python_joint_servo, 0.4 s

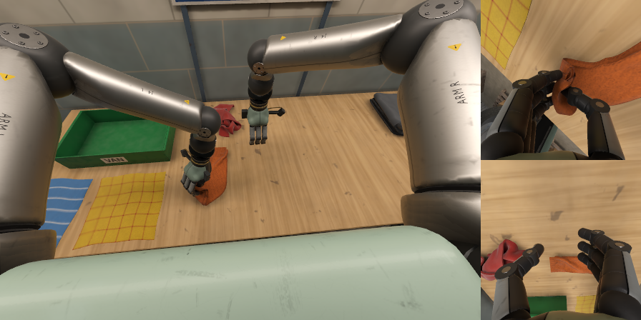R joints 107 19 -116 89 -70 16 -22, 570 -108 145, 0 -1 -100, -100 -2 0, 55, tips 0 -37 145, 23 36 147, 0 35 147, -23 36 147. L joints 105 13 -125 112 -72 16 -51, 386 143 72, -21 29 -93, 56 -75 -36, 3, tips 0 8 142, 23 -7 145, 0 -13 147, -23 -7 145. Torso joints 736. Base. Head -5 57. Camera 126 -6 650, 54 -5 -84, -9 -100 0
right.servo_j([1.875, 0.334, -2.032, 1.556, -1.222, 0.284, -0.383])
right.gripper.move(0.055)
right.move_thumb(0.000, -0.037, 0.145)
right.move_index(0.023, 0.036, 0.147)
right.move_middle(0.000, 0.035, 0.147)
right.move_ring(-0.023, 0.036, 0.147)
left.servo_j([1.826, 0.226, -2.173, 1.951, -1.265, 0.273, -0.884])
left.gripper.move(0.003)
left.move_thumb(0.000, 0.008, 0.142)
left.move_index(0.023, -0.007, 0.145)
left.move_middle(0.000, -0.013, 0.147)
left.move_ring(-0.023, -0.007, 0.145)
torso.move(0.736)
base.move(0.000, 0.000, 0.000)
head.move(-0.087, 0.994)

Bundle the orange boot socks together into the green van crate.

right.servo_j([1.874, 0.334, -2.033, 1.557, -1.220, 0.282, -0.382])
right.move_thumb(0.000, -0.038, 0.145)
right.move_ring(-0.023, 0.035, 0.147)
left.servo_j([1.777, -0.059, -2.311, 1.616, -1.286, 0.511, -0.999])
left.gripper.move(0.000)
left.move_thumb(0.000, 0.001, 0.139)
left.move_index(0.023, -0.004, 0.144)
left.move_middle(0.000, -0.004, 0.144)
left.move_ring(-0.023, -0.005, 0.144)
torso.move(0.737)
head.move(-0.085, 0.994)
